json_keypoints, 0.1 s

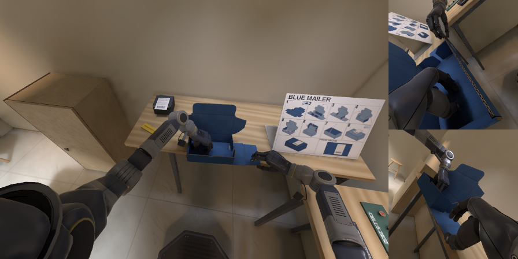R 491 -224 38, 32 52 -79, 40 68 61, 33, tips 15 23 124, 23 71 125, 7 71 126, -10 40 66, -22 39 60. L 535 40 17, 1 0 -100, -6 100 0, 19, tips 15 -30 124, 23 -64 125, 6 -64 125, -10 -41 63, -22 -40 57. Base. Camera 107 12 666, 65 11 -75, 16 -99 0
{"right": {"points": [452.7, -285.8, 132.9, 480.8, -241.6, 21.8, 501.7, -205.6, 53.9], "thumb": [14.8, 23.3, 124.2], "index": [23.3, 70.8, 125.1], "middle": [6.6, 70.9, 125.6], "ring": [-9.5, 39.7, 66.0], "little": [-21.6, 39.2, 60.0]}, "left": {"points": [534.0, 39.8, 137.0, 533.4, 59.4, 17.0, 535.8, 20.4, 17.0], "thumb": [14.8, -30.0, 123.7], "index": [23.3, -64.4, 124.8], "middle": [6.4, -63.7, 124.7], "ring": [-10.4, -40.5, 63.0], "little": [-21.5, -39.8, 57.3]}, "base": [0.0, 0.0, 0.000]}

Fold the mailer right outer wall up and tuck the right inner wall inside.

{"right": {"points": [451.5, -285.7, 130.9, 479.2, -240.4, 20.2, 500.5, -204.9, 52.4], "thumb": [14.9, 22.9, 124.2], "middle": [6.6, 71.0, 125.6], "ring": [-9.6, 39.7, 66.1], "little": [-21.4, 39.2, 60.1]}, "left": {"points": [533.4, 40.5, 126.9, 532.7, 52.5, 7.0, 534.1, 29.1, 6.9], "thumb": [15.4, -33.2, 123.7], "index": [23.1, -62.1, 124.6], "middle": [6.4, -62.4, 124.7], "ring": [-10.3, -41.1, 59.6], "little": [-20.6, -39.8, 55.5]}, "base": [0.2, 0.2, 0.000]}
